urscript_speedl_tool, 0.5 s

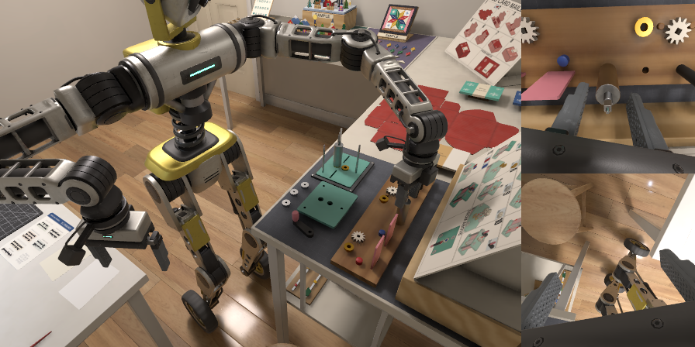R -284 519 371, 0 100 0, -99 0 12, 110. L 316 608 586, 0 100 0, 80 0 60, 44. Base. Camera 715, -5 65 76, 100 8 0

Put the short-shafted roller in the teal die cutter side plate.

speedl(in_tool([0.000, 0.000, 0.000, 0.00, 0.00, 0.00]), a=5) # right
rq_move(0) # right
speedl(in_tool([0.000, 0.000, 0.042, 0.00, 0.00, 0.00]), a=5) # left
rq_move(154) # left
set_base([0.000, 0.000, 0.000])
